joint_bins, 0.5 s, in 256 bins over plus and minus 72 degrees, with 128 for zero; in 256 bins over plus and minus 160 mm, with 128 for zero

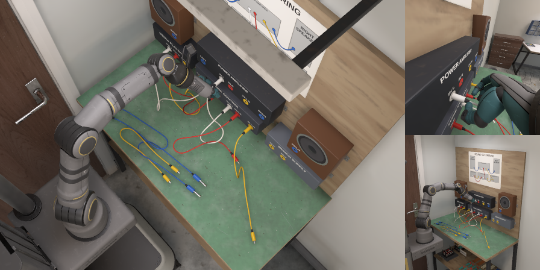R joints -34 22 -28 83 148 -56 -50, 601 -2 250, 60 9 -79, -5 -99 -14, 9, tips 14 24 90, 15 55 91, 5 36 62. Torso joints 539. Base. Camera 86 -510 1593, 26 28 -92, 73 -68 0

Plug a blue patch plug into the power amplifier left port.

104 110 131 158 93 133 158 29 128 128 128 128 128 128 128 128 128 128 128 128 128
